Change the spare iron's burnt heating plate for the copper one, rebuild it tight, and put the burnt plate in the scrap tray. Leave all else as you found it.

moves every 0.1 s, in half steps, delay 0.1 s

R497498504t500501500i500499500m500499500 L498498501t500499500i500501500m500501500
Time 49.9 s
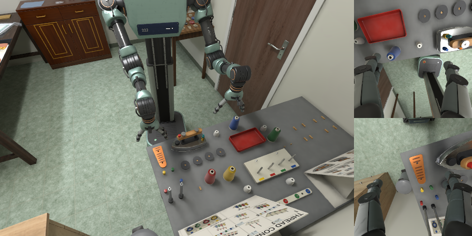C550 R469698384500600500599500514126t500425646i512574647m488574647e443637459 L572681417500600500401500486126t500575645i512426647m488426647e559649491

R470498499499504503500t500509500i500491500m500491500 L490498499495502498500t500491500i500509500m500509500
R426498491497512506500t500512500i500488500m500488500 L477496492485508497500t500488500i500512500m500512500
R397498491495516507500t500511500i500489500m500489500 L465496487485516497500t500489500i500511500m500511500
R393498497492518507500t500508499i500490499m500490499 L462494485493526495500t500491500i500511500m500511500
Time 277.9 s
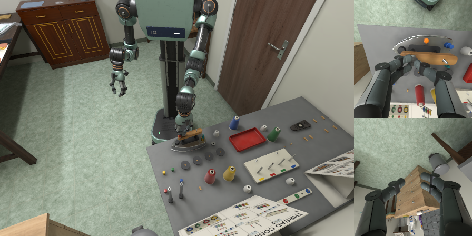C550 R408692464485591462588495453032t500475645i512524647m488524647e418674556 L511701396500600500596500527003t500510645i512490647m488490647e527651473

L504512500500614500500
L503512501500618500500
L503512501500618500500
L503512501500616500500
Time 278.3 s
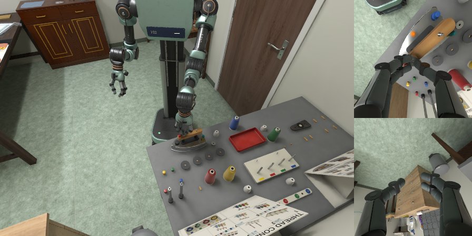C550 R408692464485591462588495453032t500475645i512524647m488524647e418674556 L511701396500600500584500446003t500510645i512490647m488490646e527652473

L503512501502618499500
L501512502502618499500
L501512502503596501500i500501500
L502512503501552502500t500503501
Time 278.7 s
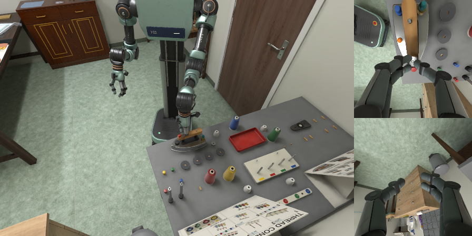C550 R408692464485591462588495453032t500475645i512524647m488524647e418674556 L511701396500600500516500401003t500510645i512490647m488490646e527651473

hold
hold
L502504503t500503502
L501496502502494499500
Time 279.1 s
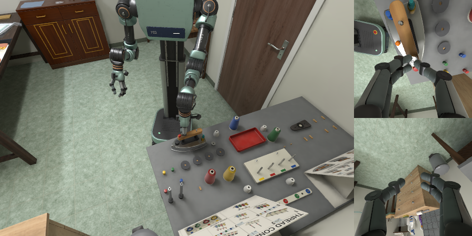C550 R408692463485591462588495453032t500475645i512524647m488524647e418674556 L511701396500600500503500400003t500510645i512491646m488490646e527652473

L501496502502456499500
L501498502500414500500t500503501
L502498503500392500500t500499499
L502496503500390500500
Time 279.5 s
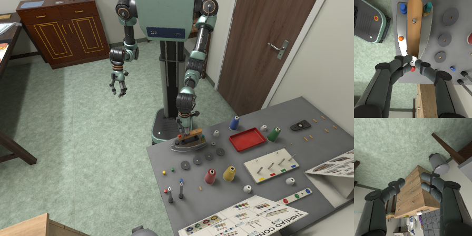C550 R408692463485591462588495453032t500475645i512524647m488524647e418674556 L511701396500600501553500415005t500513647i512491646m488490647e527652473

L502496503499388498500t500498499
L501498502499390498500
L499500503500386500500
L501498502498388501500
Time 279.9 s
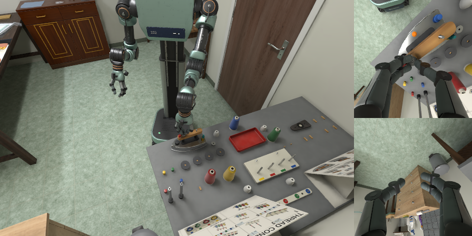C550 R408692463485591462588495453032t500475645i512524647m488524647e418674556 L511701396501600500596500473004t500511646i512491646m488490647e527652473

L501498502500390500500
L501498502500388500500
L501498502500390500500
L502498503500388500500
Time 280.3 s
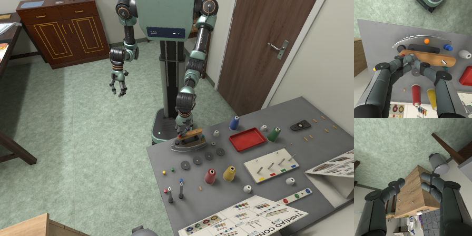C550 R408692463485591462588495453032t500475645i512524647m488524647e418674556 L511701396500600500585500553003t500511646i512491646m488490647e527652473

L502498503500388500500
L501498502500388500500
L501498502499388498500
L501498502499388498500
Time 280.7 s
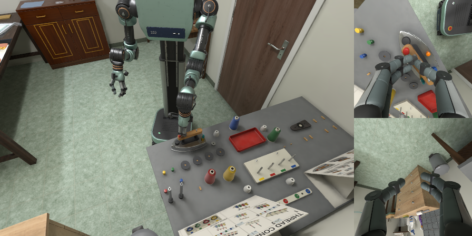C550 R408692463485591462588495453032t500475645i512524647m488524647e418674557 L511701396500600501518499598003t500511646i512491646m488490647e527652473

L499500503498390501500
L501498502498390501500
L501498502500390500500
L501498502500390500500
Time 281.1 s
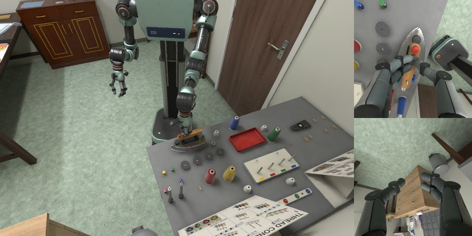C550 R408692463485591462588495453032t500475645i512524647m488524647e418674557 L511701396500600500431500573003t500511646i512491646m488490647e527652473

L501498502500388500500
L502498503500388500500
L502498503500390500500
L501498502499388498500
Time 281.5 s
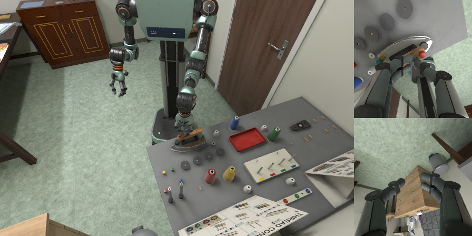C550 R408692463485591462588495453032t500475645i512524647m488524647e418674557 L511701396500600500400500508003t500511646i512491646m488490647e527652473

L501498502499390498500
L499498503500388500500
L499498503500390500500
L501498502500398500500
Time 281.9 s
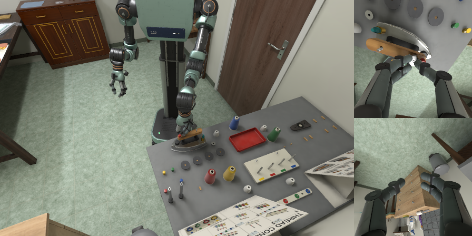C550 R408692463485591462588495453032t500475645i512524647m488524647e418674557 L511701396500600501427500432003t500511646i512491646m488490647e527652473

L501506502500436500500
L501512502500486500500
L502512503500542500500
L502512503500590500500i500499500
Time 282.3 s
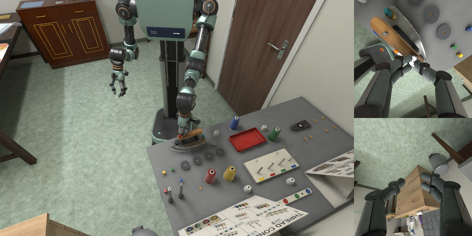C550 R408691464485591462588495453032t500475645i512524647m488524647e418674557 L511701396500600500453500412002t500510645i512491646m488490647e527651473

L502512503502614499500
L502512503502616499500
L505512504502614499500
L505510504502616499500
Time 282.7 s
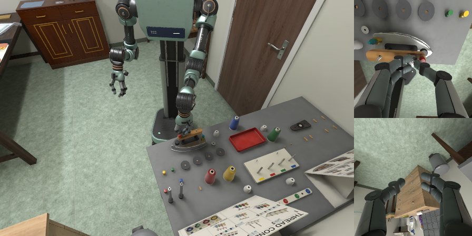C550 R408692464485591462588495453032t500475645i512524647m488524647e418674556 L511701395500600500402500482002t500510645i512491646m488491646e527651473

L505512504502620499500
L505512504502618499500t500501501
L505512504500616500500i500500501
L506512503500618500500
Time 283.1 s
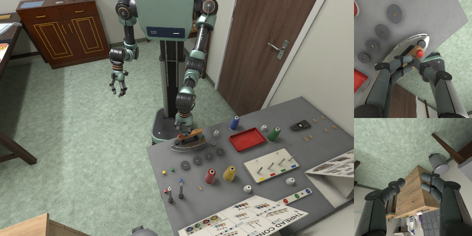C550 R408692464485591462588495453032t500475645i512524647m488524647e418674556 L510701396500600500416500554002t500510645i512490646m488491646e527651473

L506512503502616499500
L506512503501614497500t500501501
L506512503499618498500
L506512503500618500500i500498501
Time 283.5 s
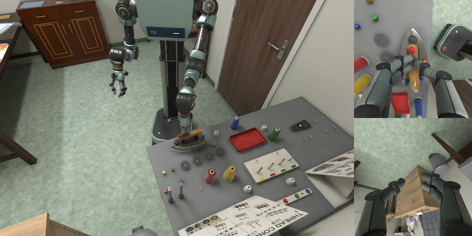C550 R408692464485591462588495453032t500475645i512524647m488524647e418674556 L510701396500600500486500599003t500511645i512491647m488491647e527651473

L506512503502616499500
L505512502502618499500
L505512502500616500500i500498500
L505512502500616500500
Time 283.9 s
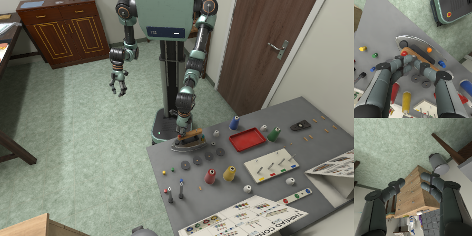C550 R408692464485591462588495453032t500475645i512524647m488524647e418674556 L510701396500600500573500569003t500511645i512491647m488491647e527651473

L505512502500618500500
L504512500500616500500i500498501
L504512500500618500500
L503512501500616500500
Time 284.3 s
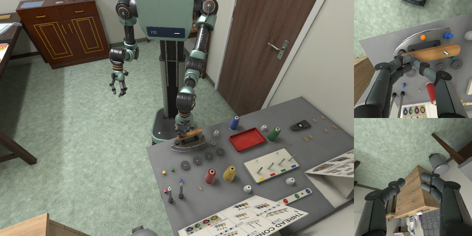C550 R408692464485591462588495453032t500475645i512524647m488524647e418674556 L511701396500600500600500500003t500510645i512490647m488490647e527651473

L503512501500616500500
L503512501500618500500t500502501
L503512501501618502500
L501512502502618499500
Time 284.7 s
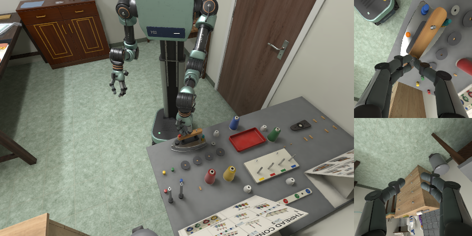C550 R408692464485591462588495453032t500475645i512524647m488524647e418674556 L511701396500600500558500419003t500510645i512490647m488490647e527652473

L501512502502618499500m500501500
L501512502500582500500
L502512503501538502500
Lt500503501
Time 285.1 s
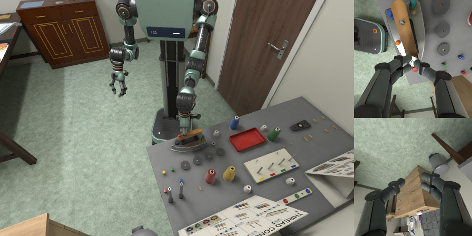C550 R408692464485591462588495453032t500475645i512524647m488524647e418674556 L511701396500600500505500400003t500510645i512490647m488490647e527651473

Li500499500
hold
L502506503
L502500503t500503502i500500501
L501496502500468500500
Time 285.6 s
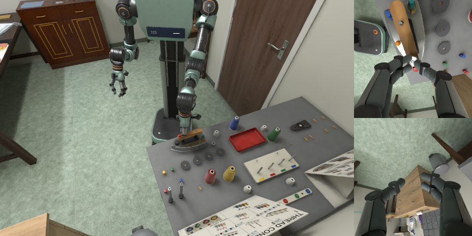C550 R408692463485591462588495453032t500475645i512524647m488524647e418674556 L511701396500600500504500400003t500510645i512490646m488491647e527652473

L501496502499422498500i500501500
L500498504500396500500t500500499
L500498504500386500500t500498499
L502498503500386500500
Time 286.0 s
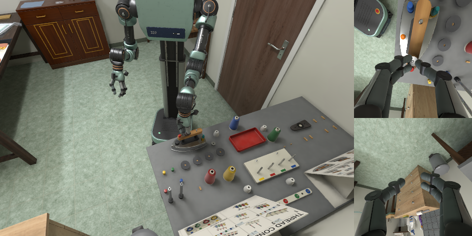C550 R408692463485591462588495453032t500475645i512524647m488524647e418674556 L511701396500600500567500425004t500512646i512491647m488491647e527652473

L501498502500386500500
L501498502500386500500
L501498502500386500500
L501498502500386500500
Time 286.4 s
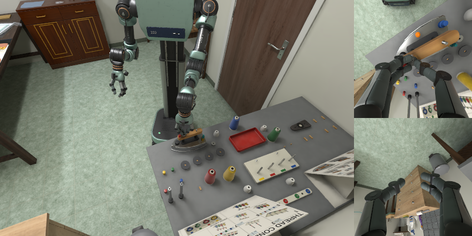C550 R408692463485591462588495453032t500475645i512524647m488524647e418674556 L511701396500600500600500502003t500511646i512491647m488491647e527652473

L501498502500388500500
L501498502500386500500
L501498502500384500500
L501498502500384500500
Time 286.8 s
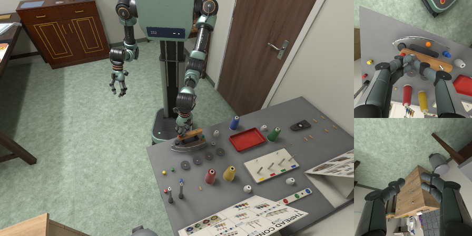C550 R408692463485591462588495453032t500475645i512524647m488524647e418674556 L511701396500600501565500576003t500511646i512491647m488491647e527652473

L502498503500384500500
L502498503499388498500
L501498502499388498500
L499498503498388501500
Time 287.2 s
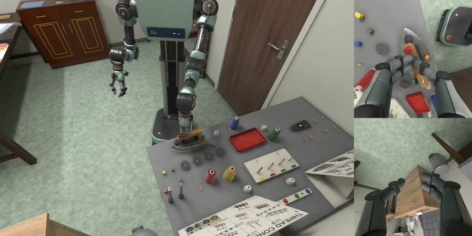C550 R408692463485591462588495453032t500475645i512524647m488524647e418674557 L511701396501600501496500600003t500511646i512491647m488491647e527652473

L501498502498384501500
L501500502500386500500
L501498502500386500500
L501498502500386500500
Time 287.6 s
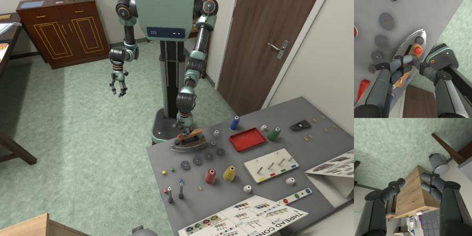C550 R408692463485591462588495453032t500475645i512524647m488524647e418674557 L511701396500600500422500563003t500511646i512491647m488491647e527652473

L501498502500384500500
L501498502500384500500
L502498503500388500500
L502498503499388498500
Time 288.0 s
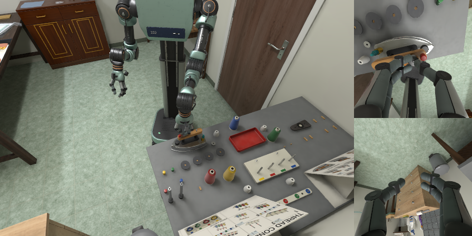C550 R408692463485591462588495453032t500475645i512524647m488524647e418674557 L511701396500600500402500482003t500511646i512491647m488491647e527652473

L501498502499386498500
L499498503500386500500
L499502503500408500500
L501508502500452500500
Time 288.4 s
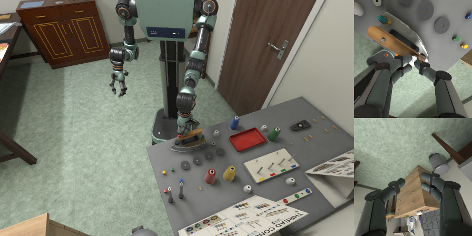C550 R408692463485591462588495453032t500475645i512524647m488524647e418674557 L511701396500600500447500415003t500511646i512491647m488491647e527652473

L501512502500508500500
L504512503500564500500t500501500
L504512503502602499500m500499500
L504512503502614499500t500502500
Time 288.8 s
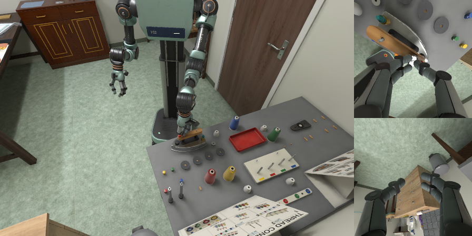C550 R408692464485591462588495453032t500475645i512524647m488524647e418674556 L511702396500600499433500426002t500510645i512491646m488491646e527652473

L504512503502618499500
L504512503500618500500t500502501
L504512503500618500500
L504512503502618499500t500499500i500502500m500501500
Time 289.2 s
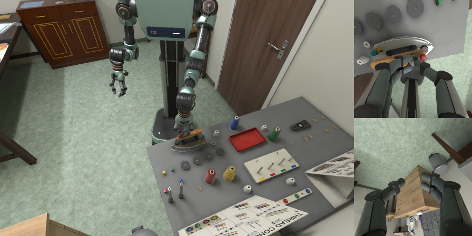C550 R408692464485591462588495453032t500475645i512524647m488524647e418674556 L511702396500600499401500512002t500510645i512491646m488491646e527652473

L504512503502620499500t500494498i500505499m500504499
L504512503502616499500t500491496i500507497m500507497
L504512503502616499500m500506498
L503510505503618501500t500496499i500504499m500503499
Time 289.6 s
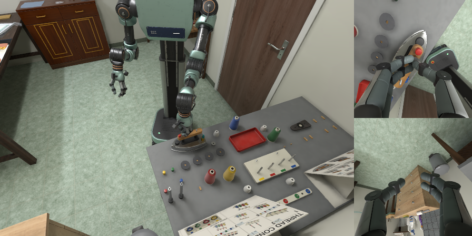C550 R408692463485591462588495453032t500475645i512524647m488524647e418674556 L511702395500600500445500583000t500505642i512495644m488496644e527652473

L501506506502616499500t500500501i500501501m500500501
L503508505500618500500t500501501i500500501m500499501
L503508505500618500500t500502501i500499501m500497501
L504508507502618499500t500503501i500498501
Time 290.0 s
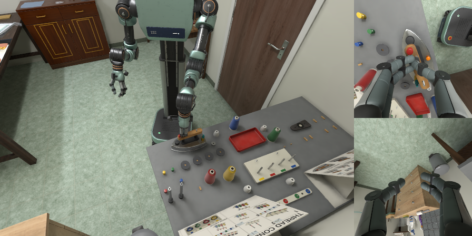C550 R408692463485591462588495453032t500475645i512524647m488524647e418674556 L511702395500600499515501599000t500505643i512495645m488496645e527652473

L504508507502618499500i500498501m500497501
L503510505502618499500i500498501m500497501
L503510505502616499500t500503501
L505510504502618499500
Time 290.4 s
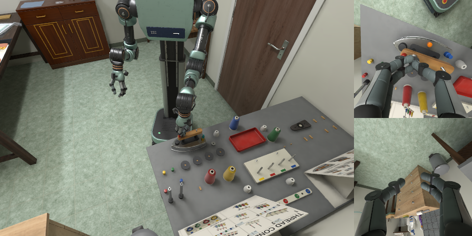C550 R408692463485591462588495453032t500475645i512524647m488524647e418674556 L511702395500600499585501553000t500506643i512493645m488494645e527652473

L505510504502616499500t500501501i500500501m500498501
L505510504502616499500t500500501m500499501
L506510503501618497500t500499500i500501500m500500501
L506510503500616500500
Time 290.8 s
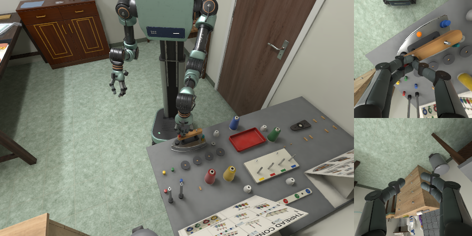C550 R408692464485591462588495453032t500475645i512524647m488524647e418674556 L510702396500600500592500461000t500506644i512493645m488494645e527651473

L506510503500616500500t500501500i500501500m500499500
L506510503500618500500t500502501i500500501m500498501
L505510502499618498500t500503501i500499501m500497501
L505510502499606498500
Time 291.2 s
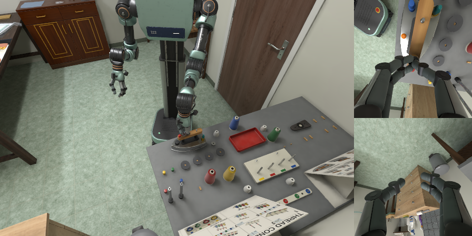C550 R408692464485591462588495453032t500475645i512524647m488524647e418674556 L510702396500600500531500405000t500506643i512492645m488494645e527652473

L505510502500566500500
L505510502502526499500t500501501i500500501m500498501
Lt500500501i500501500m500499500
Lt500499500i500502500m500500501
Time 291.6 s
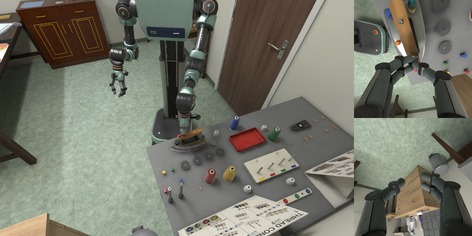C550 R408692464485591462588495453032t500475645i512524647m488524647e418674556 L510702396500600500503500400000t500507644i512492645m488494645e527651473

L505508502i500501500
L505502502t500501501m500499501
L505496502500490500500t500502501i500500501
L505496502500450500500
L502496503500410500500t500502501i500499501
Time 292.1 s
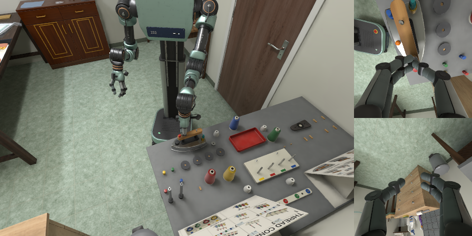C550 R408692463485591462588495453032t500475645i512524647m488524647e418674556 L511702395500600501511501401000t500507644i512493646m488493646e527652473

L500496504500394500500t500503501i500498501m500497501
L500498504500510500500
L501498502
Lm500499500
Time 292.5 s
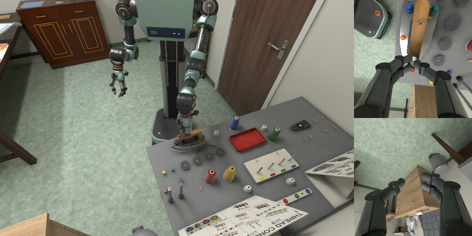C550 R408691463485591462588495453032t500475645i512524647m488524647e418674556 L511702396500600501538501407002t500510645i512491647m488491647e527652473

hold
hold
L502492503
L502486503
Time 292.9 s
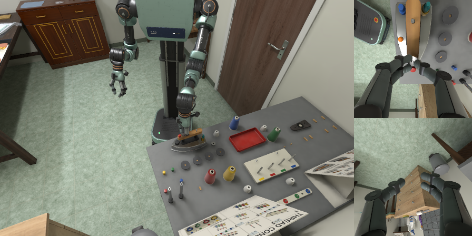C550 R408692463485591462588495453032t500475645i512524647m488524647e418674556 L511701396500600501532501405002t500510645i512491647m488490647e527651473

L501484502
L499486503
hold
L501496502
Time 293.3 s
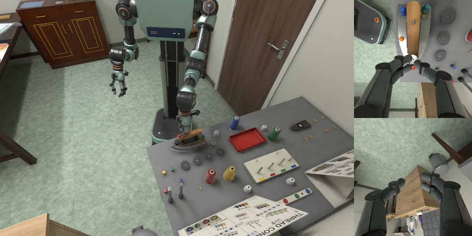C550 R408692463485591462588495453032t500475645i512524647m488524647e418674557 L511699396500600501532501405002t500510645i512491647m488490647e527651473

hold
hold
L502508503
L502514503
R501498502 L502510503
